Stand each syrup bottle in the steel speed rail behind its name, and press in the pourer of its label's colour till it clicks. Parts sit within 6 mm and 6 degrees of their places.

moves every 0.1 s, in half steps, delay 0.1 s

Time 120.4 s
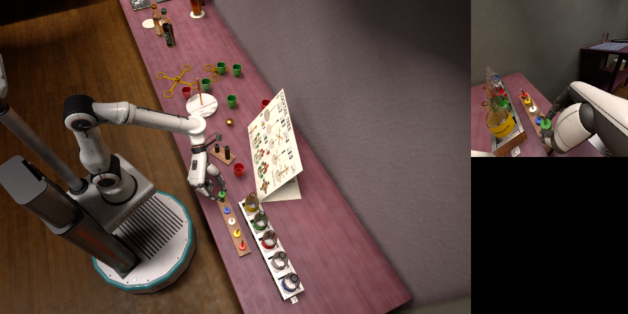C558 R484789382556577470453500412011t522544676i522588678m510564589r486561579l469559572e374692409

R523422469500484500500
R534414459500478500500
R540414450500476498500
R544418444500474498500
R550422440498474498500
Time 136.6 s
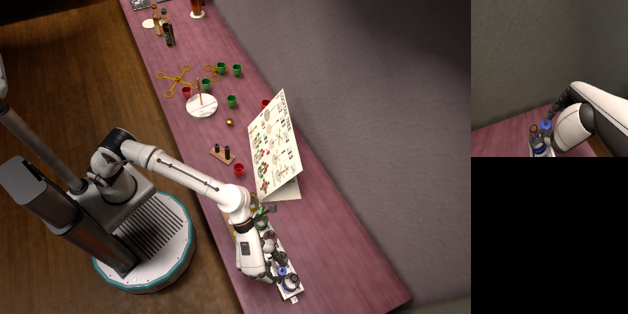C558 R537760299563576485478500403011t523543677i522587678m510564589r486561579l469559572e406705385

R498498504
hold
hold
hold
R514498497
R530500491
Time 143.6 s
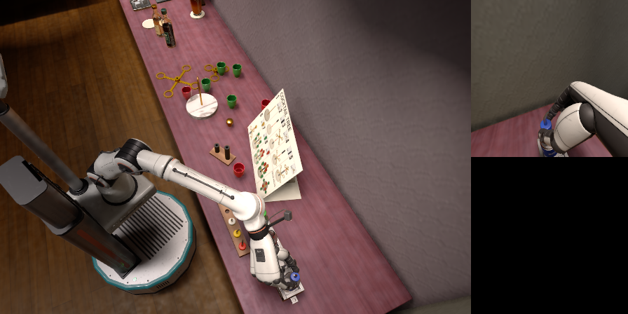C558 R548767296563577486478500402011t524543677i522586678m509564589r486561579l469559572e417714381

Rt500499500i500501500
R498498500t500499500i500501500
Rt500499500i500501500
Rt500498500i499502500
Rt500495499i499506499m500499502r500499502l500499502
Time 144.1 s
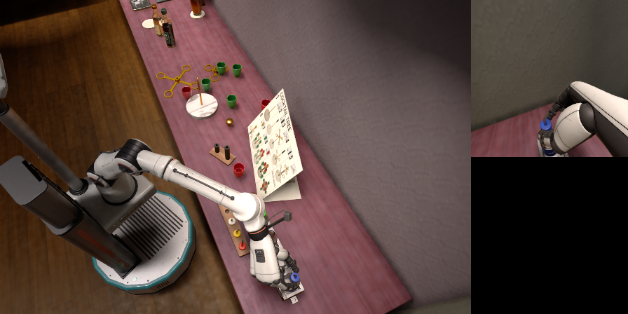C558 R548768295563577486478500403015t524540677i522589679m509564589r486561579l469559572e417714380

Rt499496499m500501505
Rt498499500m500500507r500497508l501497507
Ri500501500m500496508r500498506l501499504
R496496502t499499500i500502500m500498509l502497505
R486486505m500500507r500500503l501498504
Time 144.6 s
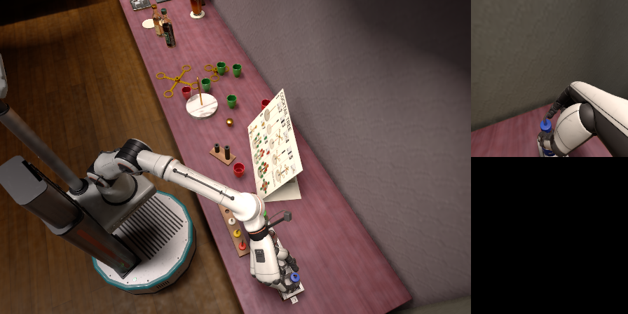C558 R548768295563577486478500403020t522537677i521596678m509561598r486558587l469557578e417714380

R474472509m500502505
R457456516500502500500m500500503r500500503l501500503
R443450526t500498500i500501500r500500503
R432460547500506502500r500500503l500501502
R429480565500508502500
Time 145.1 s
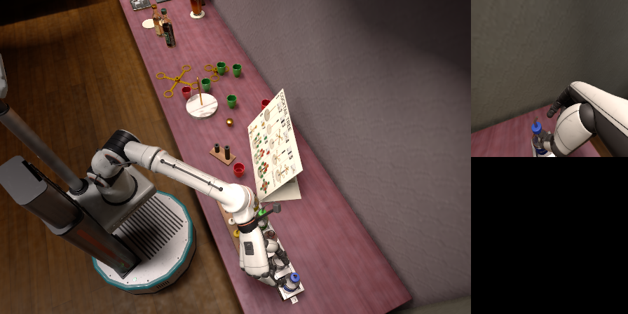C558 R538759300563576485476500403024t522535676i521598678m509561605r486558592l470555583e408707384

R431498577500510502500r500499502
R431508581502510502500
R433514585502510502500
R433518585500512502500
R437524583500512502500
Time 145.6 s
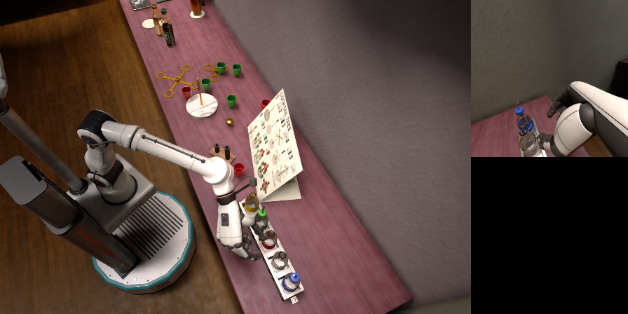C558 R519759320561576479467500406025t522534676i521599678m509561605r486557594l469555584e390696396

R437528583502512502500
R439532581502512502500
R439536581502510502500
R439540581502508502500
R439542581502508502500
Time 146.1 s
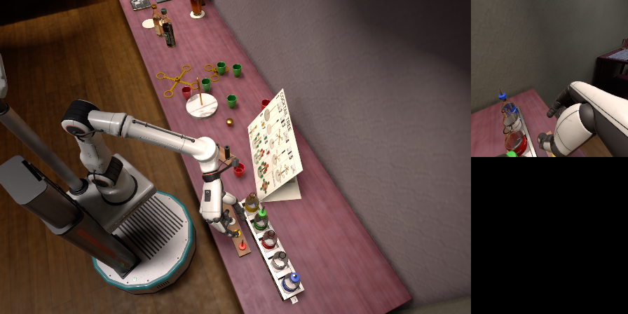C558 R501767342559576472457500409025t522534676i521599678m509561605r486557594l470555584e377692403

R443546578502510502500
R445552576502510502500
R453558566502508502500
R460564554502506502500
R475558533
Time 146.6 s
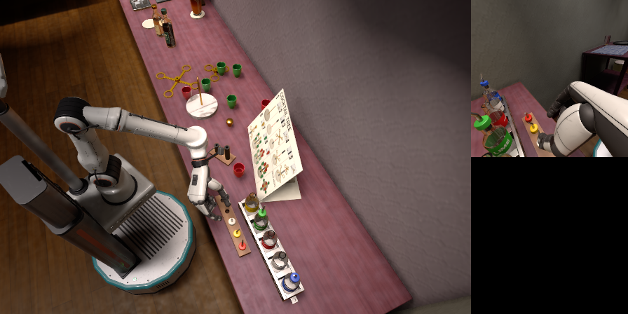C558 R487781360557576467450500413025t522534676i521599678m509561605r486557594l470555584e370691406

R491544514502502502500
R498524504
hold
hold
hold
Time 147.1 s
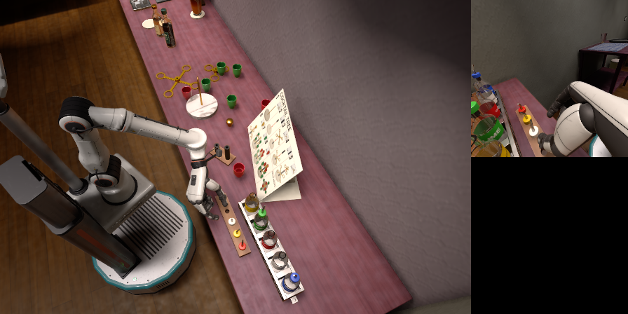C558 R484789363556576467449500414025t522534676i521599678m509561605r486557594l470555584e373692406

hold
hold
R500500500
hold
R500500500
R500500500
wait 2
R508510496
R518522491
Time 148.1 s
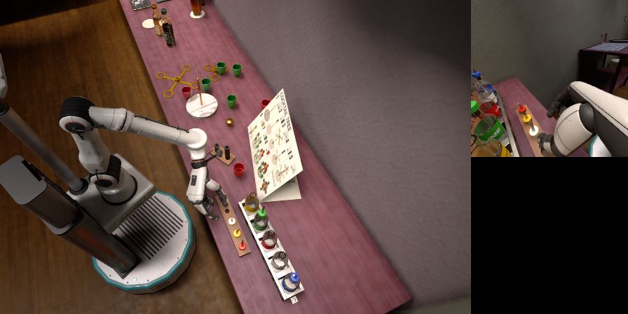C558 R485789363556576467449500414025t522534676i521599678m509561605r486557594l470555584e373692406

R527534485
R531540483
R529538483
R525532485
R520524489
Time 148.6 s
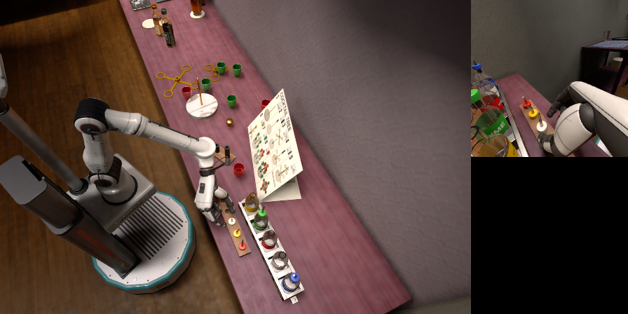C558 R492799359555577467449500414025t522534676i521599678m509561605r486557594l470555584e384694406

R512520492
R506510496
hold
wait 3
Rt500505500i500495500
Rt500510500i501489500
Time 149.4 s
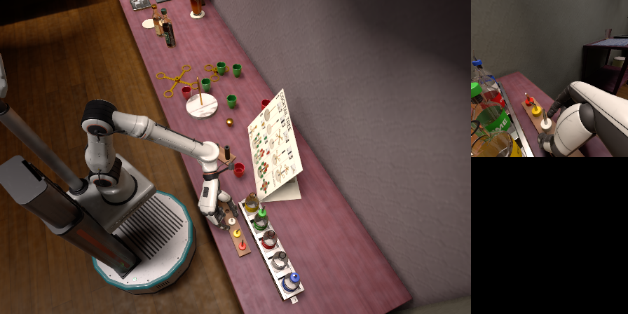C558 R495802358555576467449500414025t522534676i521599678m509561605r486557594l470555584e389695406

Rt500511500i501488500
Rt500510500i500495500
Rt500498500
Rt500503499i500493498m500500499r500501498l501500499
Rt501508497i502487496m500500495r500500496l501501496
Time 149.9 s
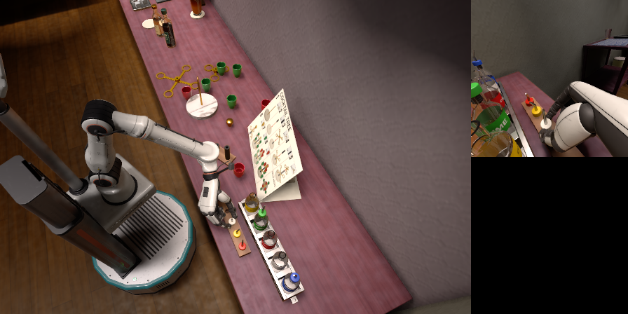C558 R495802358555576467449500414011t522543677i522591679m509561605r486557594l470555584e389695406

Rt501514496i502486495r500500496
R500492500i502487496m500500495r500500496l501501496
R500482500t501515496i502487496m500500495r500500496l501501497
R498470500r500500496l501501497
R498460500i502486496m500500496r500501496l500501497
